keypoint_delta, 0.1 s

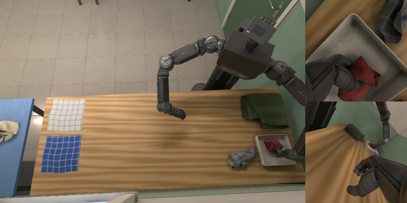R 192 1343 448, 14 99 -2, 98 -14 -13, 35, tips 12 16 105, 18 63 105, 3 63 105, -11 64 102, -23 65 92. L 856 1399 227, -4 59 81, -2 -81 59, 14, tips 14 -24 105, 18 -52 106, 3 -51 105, -11 -49 103, -24 -48 92. Base. Camera 2217, 0 92 38, 100 0 0

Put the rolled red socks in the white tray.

R500500500t500500500i500500500m500500500r500500500l500500500 L500495501500512495500515485t499498499i500499499m500497500r500494499l501494500 B500500500
